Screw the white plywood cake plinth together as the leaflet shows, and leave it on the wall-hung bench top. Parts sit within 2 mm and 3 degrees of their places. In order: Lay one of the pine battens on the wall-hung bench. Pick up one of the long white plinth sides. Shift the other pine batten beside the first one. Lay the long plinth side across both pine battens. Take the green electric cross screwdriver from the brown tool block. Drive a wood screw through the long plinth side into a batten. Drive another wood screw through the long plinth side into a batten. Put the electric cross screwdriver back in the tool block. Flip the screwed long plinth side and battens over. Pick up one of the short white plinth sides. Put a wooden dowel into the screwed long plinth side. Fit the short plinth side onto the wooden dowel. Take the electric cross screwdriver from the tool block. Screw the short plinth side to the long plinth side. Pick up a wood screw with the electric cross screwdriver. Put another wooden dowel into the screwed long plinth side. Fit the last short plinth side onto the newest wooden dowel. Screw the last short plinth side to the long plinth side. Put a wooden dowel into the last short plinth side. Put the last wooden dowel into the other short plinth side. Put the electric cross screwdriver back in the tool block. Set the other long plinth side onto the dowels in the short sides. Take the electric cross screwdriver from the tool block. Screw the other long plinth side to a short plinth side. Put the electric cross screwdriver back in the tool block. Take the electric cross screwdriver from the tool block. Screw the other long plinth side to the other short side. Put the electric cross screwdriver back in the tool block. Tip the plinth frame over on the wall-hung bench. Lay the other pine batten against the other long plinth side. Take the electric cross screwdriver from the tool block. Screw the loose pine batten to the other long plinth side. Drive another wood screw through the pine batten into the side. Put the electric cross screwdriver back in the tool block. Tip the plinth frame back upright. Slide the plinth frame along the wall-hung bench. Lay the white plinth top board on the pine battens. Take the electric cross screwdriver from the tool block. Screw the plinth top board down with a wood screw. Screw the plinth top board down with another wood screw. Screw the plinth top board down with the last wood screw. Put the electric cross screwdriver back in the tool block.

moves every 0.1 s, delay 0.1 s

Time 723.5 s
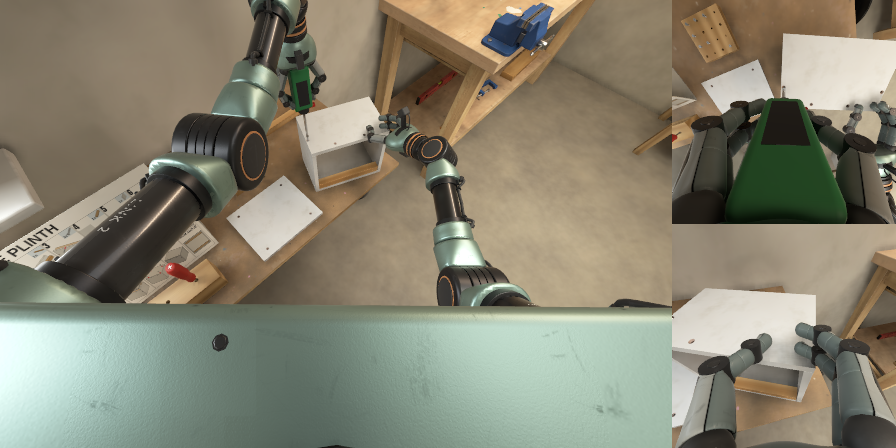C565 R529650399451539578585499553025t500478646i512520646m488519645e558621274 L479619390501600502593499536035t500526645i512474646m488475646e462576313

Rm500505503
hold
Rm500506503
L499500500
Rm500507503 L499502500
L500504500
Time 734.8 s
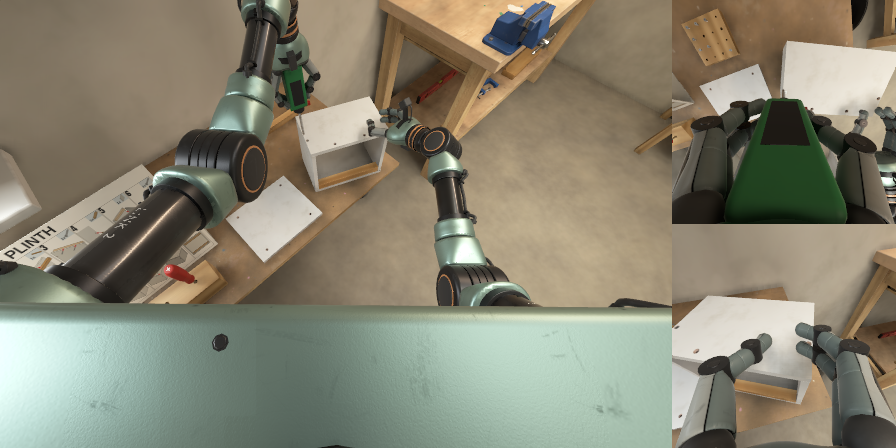C565 R529644398451541577584500554026t500478646i512520646m488521646e557620273 L472619389504599509592492539035t500526644i512474646m488474646e458586308

R499484497503500501500 L452507488513504494500
R499485498504500501500 L455505488512508495500
R500485498505500502500 L461500487512511497500
R501485497505500502500 L467495485511512499500
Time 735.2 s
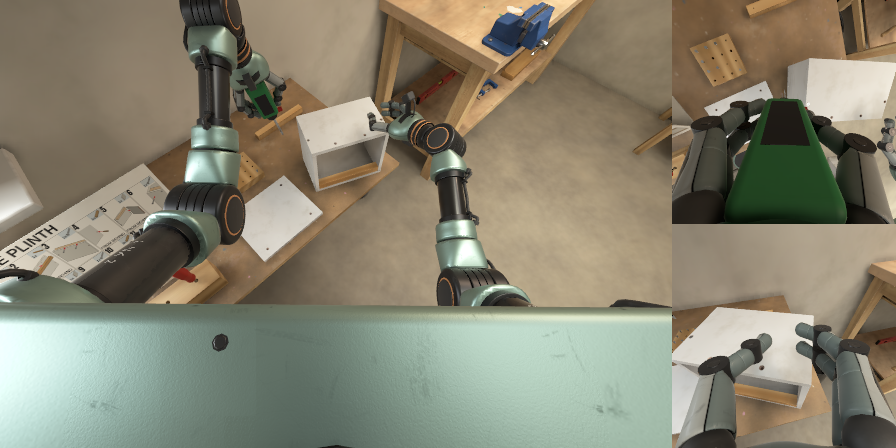C565 R529637398450535579584499554026t500478646i512520646m488521646e558621271 L454621384514595527594479526035t500526644i512474646m488474646e445603298

R501485496504500502500 L470493483511513501500
R501484496504500502500 L471492480510513502500
R501485496505500501500 L471493476510513503500
R500486497505500501500 L473493471509513504500
